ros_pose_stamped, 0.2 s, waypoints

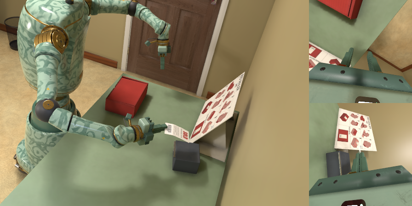R 625 -396 940, 81 58 -8, 6 5 100, 0. L 580 153 920, 18 -20 -96, -1 98 -21, 42. Base. Camera 555 -1445 1830, 1 81 -59, 98 10 15
right_pose: {position: {x: 0.6247, y: -0.3962, z: 0.9398}, orientation: {x: 0.333, y: 0.654, z: 0.604, w: 0.311}}
right_gripper: {position: 0.0002}
left_pose: {position: {x: 0.5802, y: 0.1534, z: 0.9198}, orientation: {x: -0.016, y: 0.991, z: -0.104, w: 0.088}}
left_gripper: {position: 0.0420}
base: {forward: 0.0000, left: 0.0000, turn_left: 0.000}

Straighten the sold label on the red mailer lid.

right_pose: {position: {x: 0.6222, y: -0.3963, z: 0.9412}, orientation: {x: 0.332, y: 0.653, z: 0.605, w: 0.312}}
left_pose: {position: {x: 0.5778, y: 0.1533, z: 0.9213}, orientation: {x: -0.016, y: 0.990, z: -0.104, w: 0.089}}
base: {forward: -0.0288, left: 0.0065, turn_left: -0.045}
